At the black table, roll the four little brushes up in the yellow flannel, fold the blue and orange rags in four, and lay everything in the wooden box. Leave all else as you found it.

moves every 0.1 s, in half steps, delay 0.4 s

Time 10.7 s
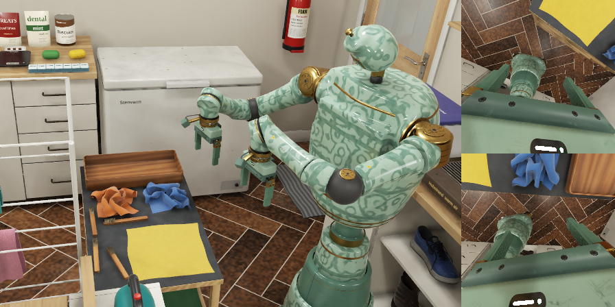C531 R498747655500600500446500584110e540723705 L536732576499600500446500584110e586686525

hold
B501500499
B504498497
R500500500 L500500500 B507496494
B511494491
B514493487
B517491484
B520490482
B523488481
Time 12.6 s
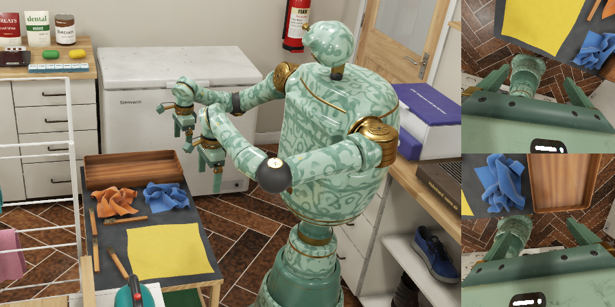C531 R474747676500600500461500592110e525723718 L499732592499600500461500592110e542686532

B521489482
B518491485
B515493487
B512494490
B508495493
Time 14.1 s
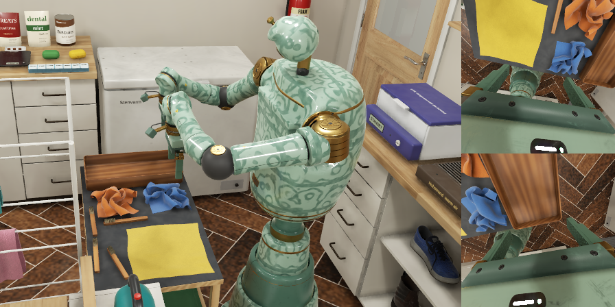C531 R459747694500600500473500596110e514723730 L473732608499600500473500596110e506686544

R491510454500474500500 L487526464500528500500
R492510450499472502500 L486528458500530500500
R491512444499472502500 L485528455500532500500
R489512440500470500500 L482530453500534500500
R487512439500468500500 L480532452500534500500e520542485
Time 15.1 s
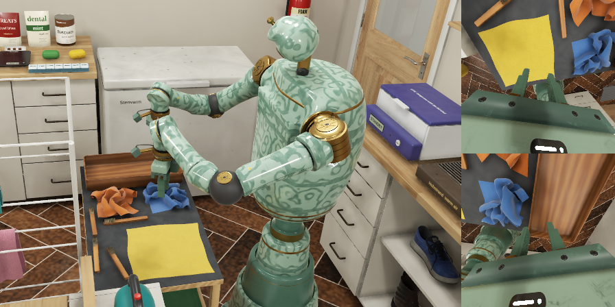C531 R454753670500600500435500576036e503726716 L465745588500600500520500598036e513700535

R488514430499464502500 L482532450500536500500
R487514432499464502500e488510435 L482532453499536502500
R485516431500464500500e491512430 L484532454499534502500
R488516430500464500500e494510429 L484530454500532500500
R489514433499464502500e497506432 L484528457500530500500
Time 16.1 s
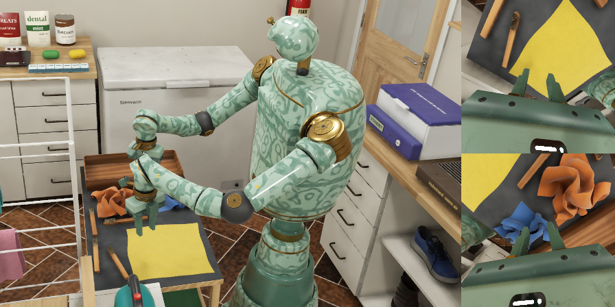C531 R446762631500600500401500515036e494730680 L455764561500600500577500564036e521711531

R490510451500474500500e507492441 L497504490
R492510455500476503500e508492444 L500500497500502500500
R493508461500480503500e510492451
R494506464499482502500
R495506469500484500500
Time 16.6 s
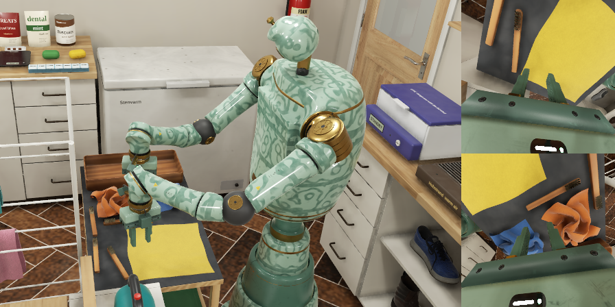C531 R444765617501600500400501490036e495729667 L453768555500600500586500551036e521712531

R496504478500488500500
R498502489499494502500
hold
hold
hold
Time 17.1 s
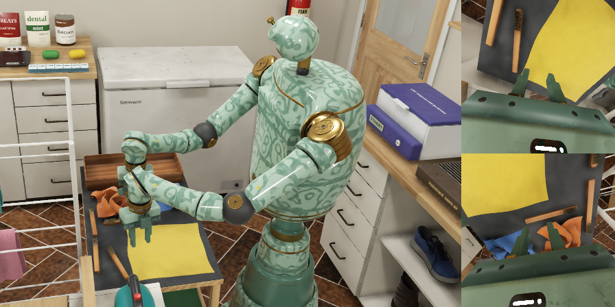C531 R442768607501600500404501472036e496725653 L453768555500600500586500551036e521712531

R500498500
L500498500
Re493506503 Le501508496
R502498501e491514506 Le499514492
Re487520508 L502498501e496518488
R500496500e484520508 Le495518487
Re481522509 Le495522487
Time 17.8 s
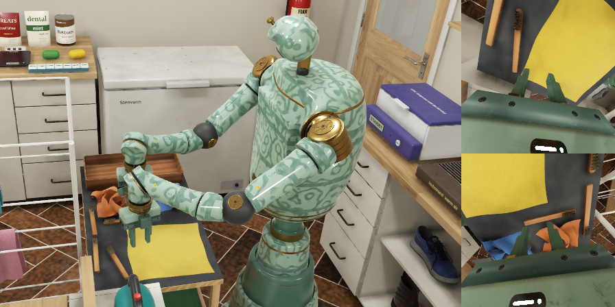C531 R441768606500600500404500471036e496725653 L453768555500600500586500551036e521712531

Re477524511 L500496500e493522485
R500498500e475526511 Le490524483
Re471526514 Le490524483
Re471524514 Le488524482
Re468522514 Le488522482
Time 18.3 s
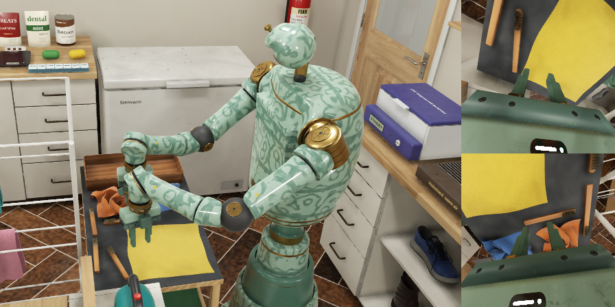C531 R441768607500600500404500471036e493730655 L453768555500600500586500551036e520717528

Re468522514 Le487522484
Re467520516 Le487520484
Re466518513 L500500500e487518484
Re466516513 Le486518482
R501500498e465512514 Le487516484
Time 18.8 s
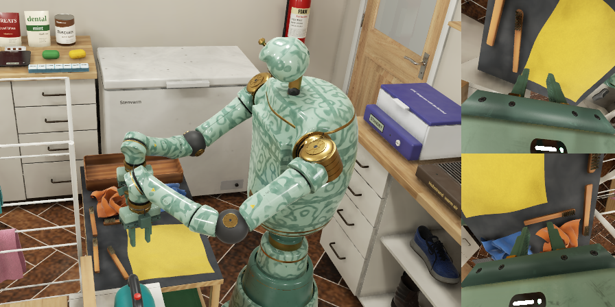C531 R441768606499600500404499471036e485738659 L453767555500600500586500551036e517723524

Re470506515 L502500501e488512486
R502500501e476502513 Le491510491
Re484502508 L503500500e493508493
R502500501 Le495506494
R500502500
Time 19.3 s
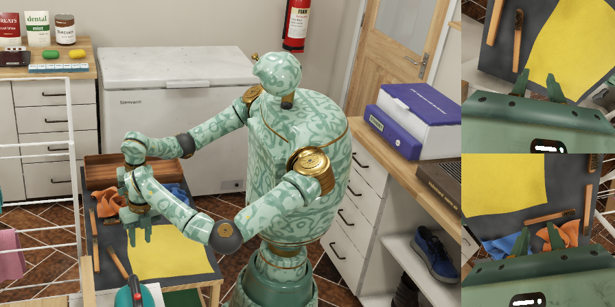C531 R441768606500600500404500471036e475743663 L453768555500600500586500551036e513729518

hold
hold
hold
hold
hold
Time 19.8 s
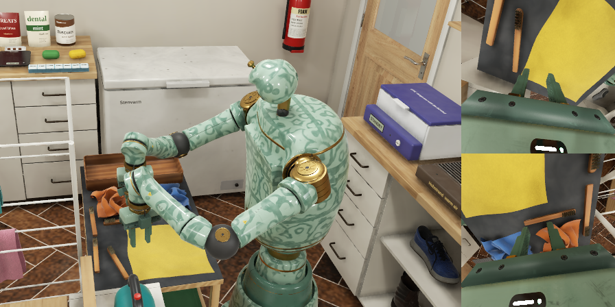C531 R441768606500600500404500471036e472743665 L453768555500600500586500551036e512730517

hold
Re494492508
hold
hold
hold
R502498501
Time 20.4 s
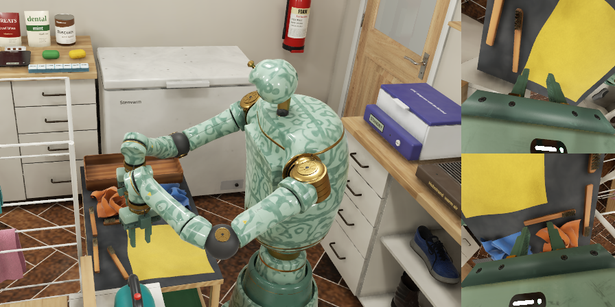C531 R441768606500600500404500471036e472743664 L453768555500600500586500551036e512730517

R502496501 L500498500
Re487500505 Le495504494
Re481506506 Le490508490
R500502500e479510505 Le489508487
R500500500e486506502 L500498500
Re492504501
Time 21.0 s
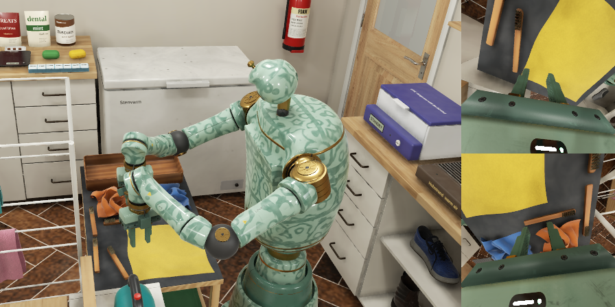C531 R442768606500600500404500471036e471742666 L453768555500600500586500551036e512730517

hold
hold
R500500500
hold
hold
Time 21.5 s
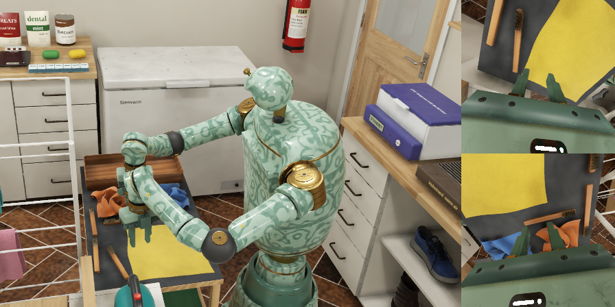C531 R441768607500600500404500471036e467744667 L453768555500600500586500551036e510732515

R498490503498500506500 L497504498
R494480505496500512500 L489510495
R491472509497500518500 L483514493
R489466509495500521500 L479516492
R487462511493500524500 L474518491
R484458513493500527500 L474520491
R482454514494500530500 L474522489
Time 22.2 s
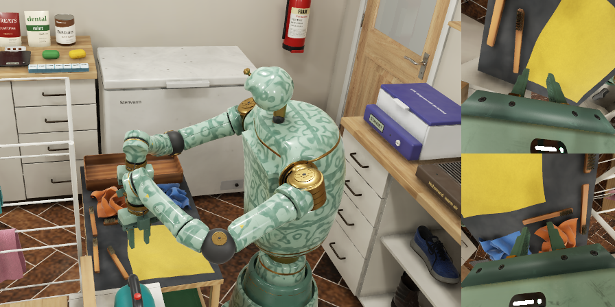C531 R440765607494600498404494471036e467743669 L451769554500600500586500551036e509733516

R484452513494502530500 L474522489
R482452514492502531500 L477522491
R482450514492500531500 L479520492
R481448516493500534500 L482520494
R481446516493500534500 L488518496
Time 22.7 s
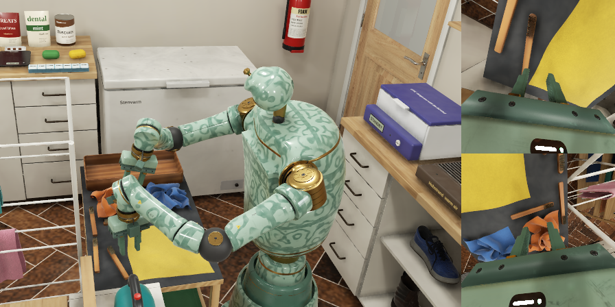C531 R437756610472596493408471472036e466742673 L445774552501600501586499551036e507736520

R481448516491502533500 L494516498499500502500
R482448514491502533500e502502518 L496516499
R482448514491502533500e503504517 L498516499
R481450516491500533500e505510513 L500516500
R482452514492500531500 L500516500
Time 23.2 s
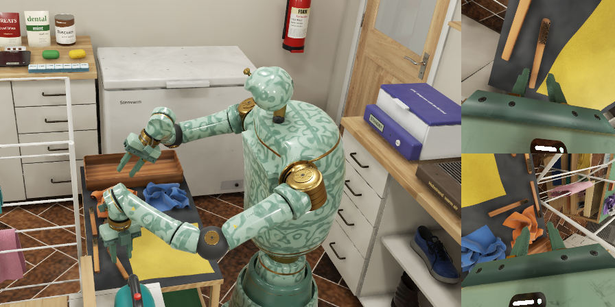C531 R431742614445582487421443476036e465741678 L439780550501600500586499551036e506738525

R484454513494502530500 L498514499
R485458511495502528500 L498512499
R485460511493502527500 L500512500
R487464511493502524500 L500510500
R490470510495500521500 L500508500
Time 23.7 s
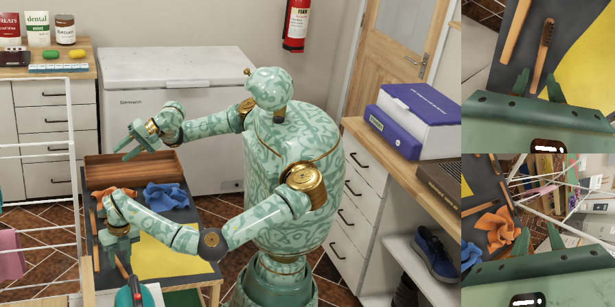C531 R426729618423561481442421482036e466743682 L439785550500600500586500551036e506741526

R493474507496500517500
R494478505496502512500e505506503
R496486502499502509500e502502504
R499494502499500504500e502502504
hold
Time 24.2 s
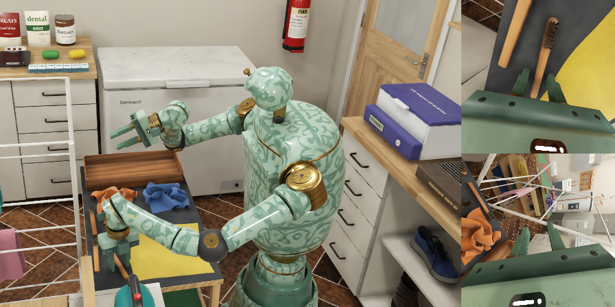C531 R422719621411540479462409487036e469748682 L438788550500600500586500551036e506742527

hold
hold
hold
hold
L502498501
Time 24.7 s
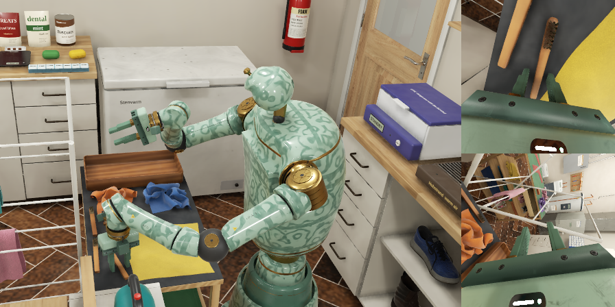C531 R421716622408534479468406489036e470749683 L438788550500600500586500551036e506742527

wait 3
R502498501502500501500
R498492503504500505500
R492484504509498511500
R487476505514498518500
R484466506521498522500
R481456506528498530500
R478448507533498536500
R478438507539500542500e497494508
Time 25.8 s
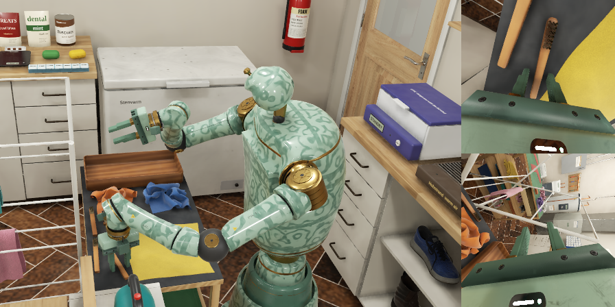C531 R420714622407531480471405486036e469749683 L438788550500600500586500551036e506742527

R482430504545500547500e497494508
R486424500552502552500e498492513
R493418495555502557500e497488515
R504412488562504561500e497486518
R510414480567508565500e497486518
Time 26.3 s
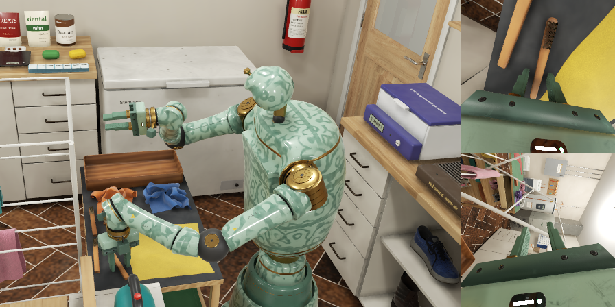C531 R415702623402508484499409459036e468746685 L438788550500600500586500551036e506742527

R520418472572512568500e498484520
R531426463577514572500e498484520
R538436453580516574500e498484523
R547452445580518577500e498484523
R552470437582518581500e500482524
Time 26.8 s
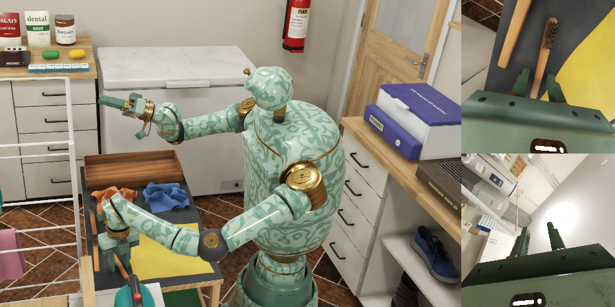C531 R413680621408466480535453419036e467743689 L438788550500600500586500551036e506742527

R555490433583518584500e500482524
R556512432582520588500e500482524
R552538431581518587500e500482524
R545558436582516588500e503480524
R538580446579514588500
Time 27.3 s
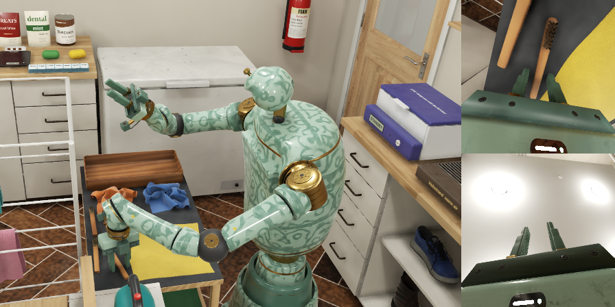C531 R423666608439436454522543412036e467738694 L438788550500600500586500551036e506742527

R531596460578510587500
R518612471576506586500e503478524
R506620487574502582500
R499622504572496578500
R492624521571492573500
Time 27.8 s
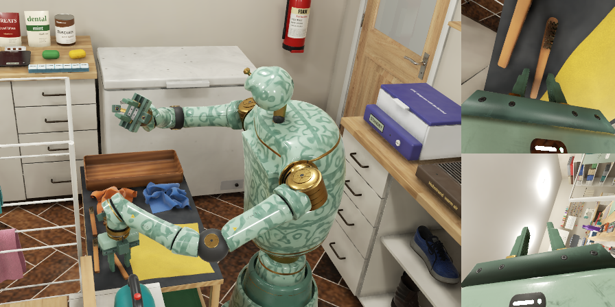C531 R435677591477452416453582466036e467733700 L438788550500600500586500551036e506742527

R484622536567490568500
R478614548565488561500
R474604557562486554500
R475594563558484546500
R474582567553482540500
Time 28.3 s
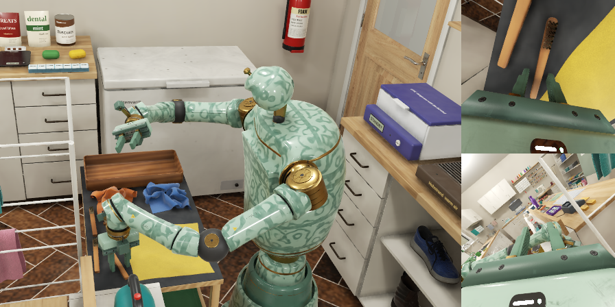C531 R436709589494506400406533508036e468729706 L438788550500600500586500551036e506742527

R474570567549482535500
R476558564544484529500
R481546558537486524500e503496507
R485536553532488518500e503498507
R487528542525490513500e502498504
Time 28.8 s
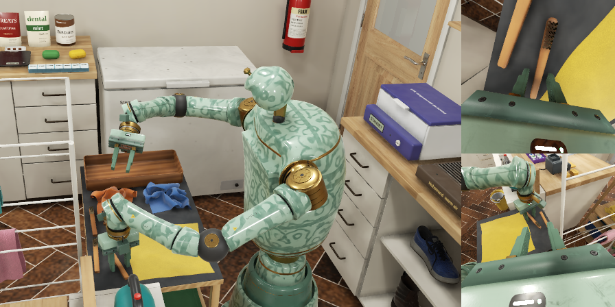C531 R429738607492558419402479495036e469724711 L438788550500600500586500551036e506742527

R491518530517494510500
R497510518511496505500
R499504509
hold
hold
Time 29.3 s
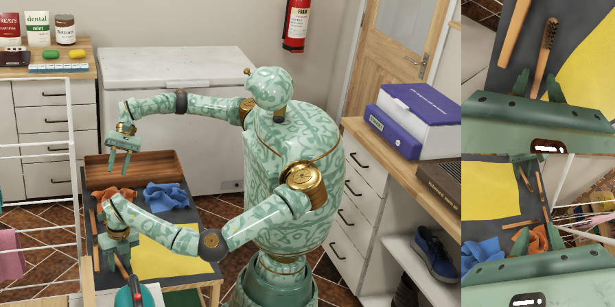C531 R424748620488576436409466476036e470723713 L438788550500600500586500551036e506742527

R503498500
L503498500500500500464
hold
hold
hold
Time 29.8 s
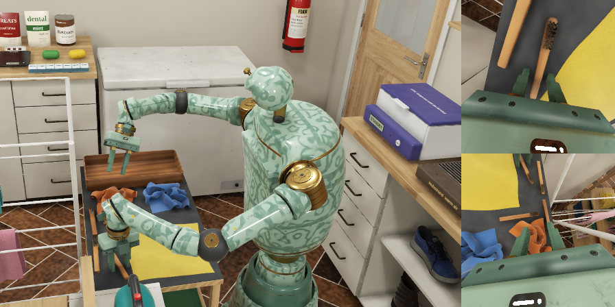C531 R423750622488579440410465473036e470723713 L438788550500600500586500551036e506742527

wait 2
R502502494504502501500 L502490501
R501508488510502500500 L502478501
R502510484513504499500 L504470501
R501514481514504498500 L506468502
R501514481517504497500 L507470505
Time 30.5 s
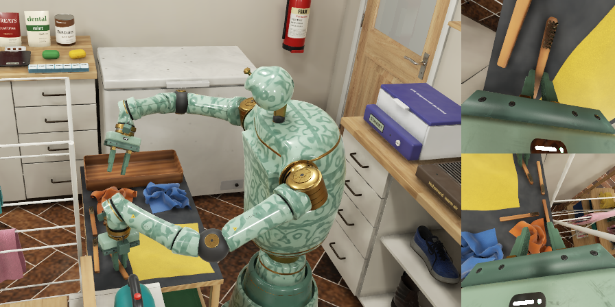C531 R424750622487579440410465473036e470723713 L438788550500600500586500551014e506741527

R501516478517506497500 L507472505
R502516477518506498500 L510478507500502500500e501498496
R502518477521504498500 L516484512
R501518474521504498500 L523486519500506500500
R501518474521506498500 L528486523500508500500
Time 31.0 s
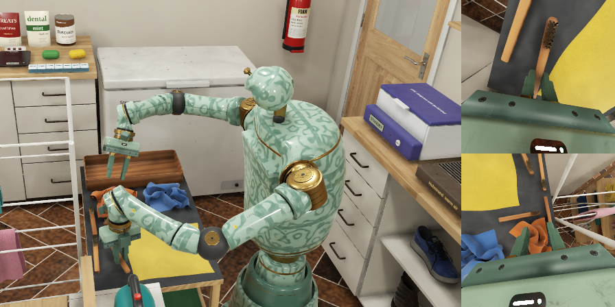C531 R424753618487586450409470472036e467721706 L439781550500600500586500551014e506739525

R501518474521506498500 L534486529501510498500
R503520475521504498500 L538488532501512498500
R502518477520502497500 L542488535501514498500
R502518477520502497500 L542490537501514498500
R501516478518504498500 L542490537500514500500
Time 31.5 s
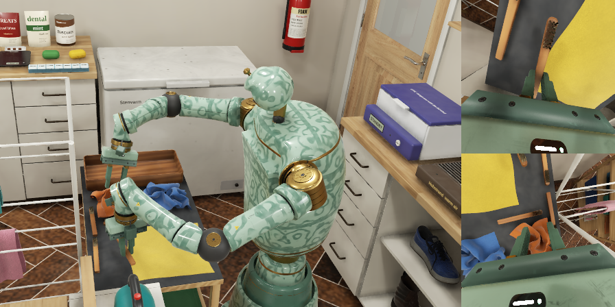C531 R424758611488594467407478472036e462717693 L444777554499600500588501548014e507738523

R501514478518504498500 L541490536500514500500
R501512481516502499500 L536490533501512498500
R502512484513500499500 L532492528501512498500e499502502
R501510488510500500500 L527494524500510500500
R501506491508502499500 L522496518500506500500
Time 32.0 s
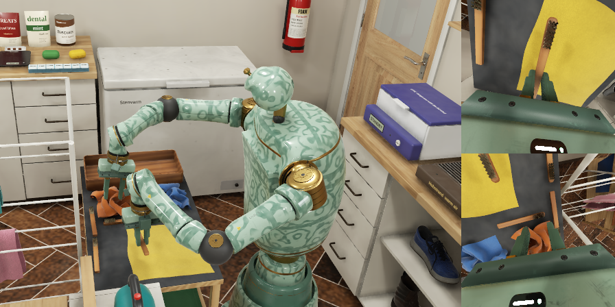C531 R424763605490598485405486471036e460714678 L454774564499600500593501537014e509737519

R501502496 L510496510
hold
L502500501
hold
hold
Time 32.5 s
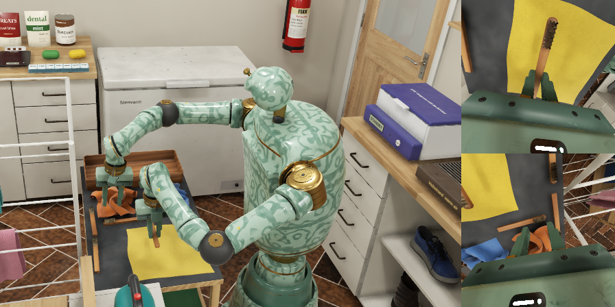C531 R424767601491600497405491471036e461713667 L462772571500600500596500528014e509737519

hold
R503498500
hold
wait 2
R502506501 L500504500e496484492
R500520500e494532501 L500520500e490466480
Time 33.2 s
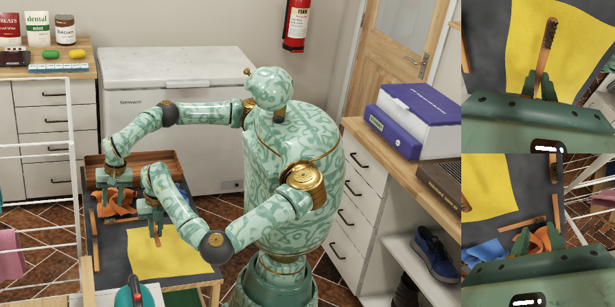C531 R424767600492600498405491471036e461713666 L462772571500600500596500528014e509737519

R500538500e489554502 L498536499501500498500e484466474
R500550500e485562504 L498546499e483480476
R500546500e484558506 L500544500e484490481
R502534501e484548506 L503536500e484492484
R502518501e485532507 L503520500499500502500e486488488
R502504501 L503504500e492482494
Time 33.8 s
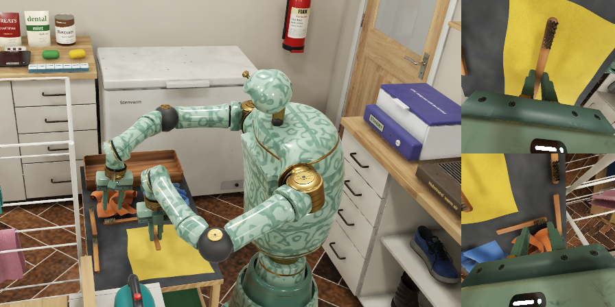C531 R424771600492600498405491471036e460720666 L462777571500600500596500528014e507732516

Le498484499
hold
R503500500
hold
R498500499500500500496
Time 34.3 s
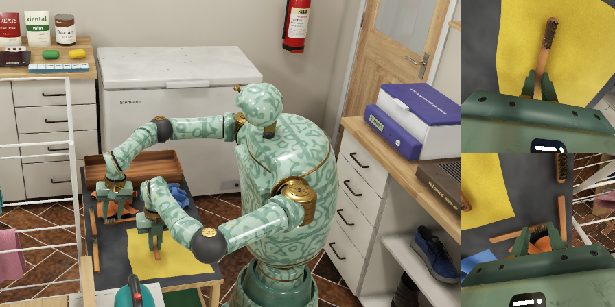C531 R423780600491600498405491471036e456730668 L462785571500600500596500528014e504729512

R491500496 L502502501
R481502492 L502504501
R474506489 L500506500
R472506487 L500508500
R469504488 L500508500
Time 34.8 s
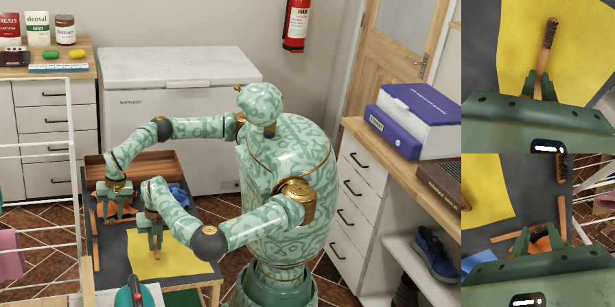C531 R424779600492600498405491471032e456730668 L462785571500600500596500528014e504728512

R471504489500498500500 L500508500
R477506491 L502506501
R483508493 L502504501
R486508495
R490512497
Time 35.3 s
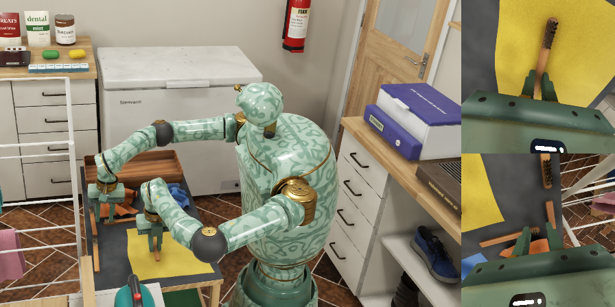C531 R416781597492600498405492471032e457731659 L462787571500600500596500528014e504729512

R491516499500500500500
R494516498
R496516499501500498500
R496516499
R497514498
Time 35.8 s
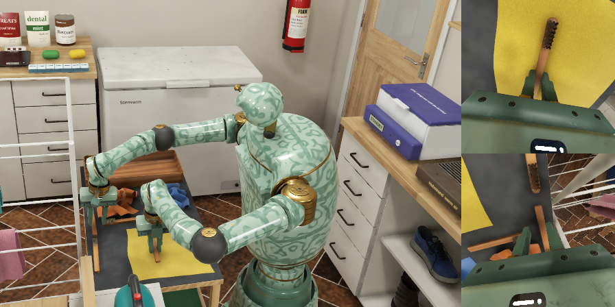C531 R411784596492600498405492470032e459732654 L462788571500600500596500528014e504730512

R498508499
R500502500
hold
hold
R500502500500500500468 L500500500500500500518
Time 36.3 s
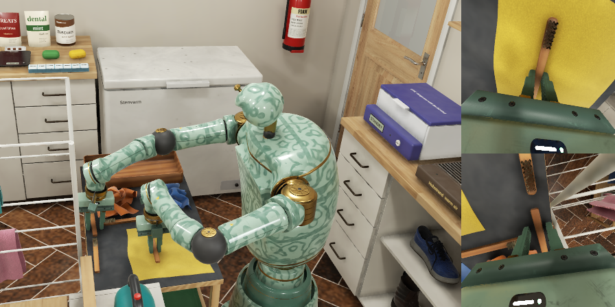C531 R410788595493600498405493470032e460734652 L462788571500600500596500528014e504730512

hold
hold
hold
hold
hold
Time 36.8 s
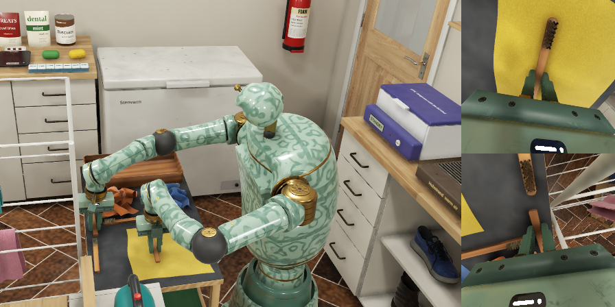C531 R410788595494600498405493470014e460734652 L462788571500600500596500528014e504730512

hold
hold
R503488500 L500488500
R504476501500500503500 L500478500
R506466502499500504500 L500470500
R509462501 L498470499
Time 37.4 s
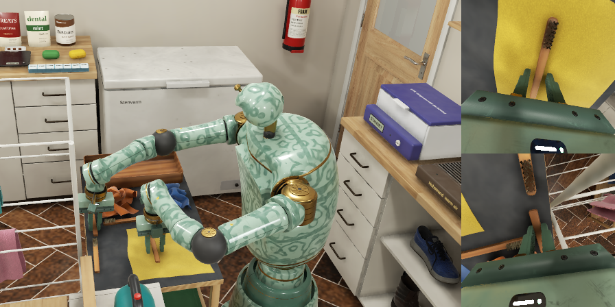C531 R410788595494600498405493470014e460734651 L462788571500600500596500528032e504730512

R509460501499500502500 L497472498
R509462501498500503500 L495478497
R510466503499502504500 L490482493
R515474503499502504500 L482488487502502501500
R522482503 L472492477500502503500
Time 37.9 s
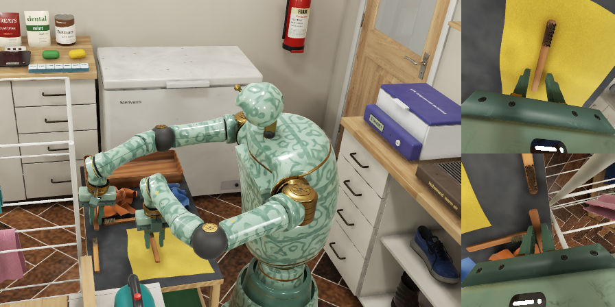C531 R411781595491600498405491470014e459732654 L461782571500600500596500528032e503726512

R531486505499500502500 L460494469501500506500
R544488507498500503500 L448494466501500506500
R555488509 L443494462501502506500
R562490510499502502500 L442494464503502507500
R569492510499502502500 L442496464503502507500
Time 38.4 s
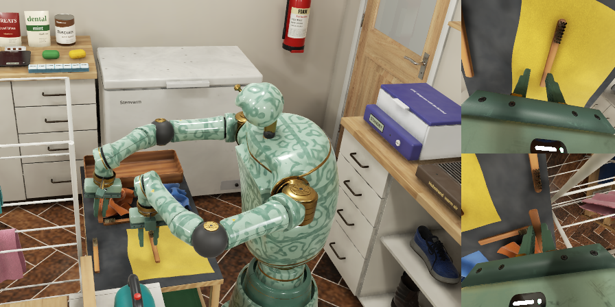C531 R415774596488599497405487471014e457728659 L456778567499600501596501527032e504724512

R570492508500500503500 L446498469503500507500
R569494507499500502500 L452498478501500506500
R565496505499500502500 L457500484501502506500
R560496501499502502500 L460504487
R555500492500502503500 L464508489502500504500
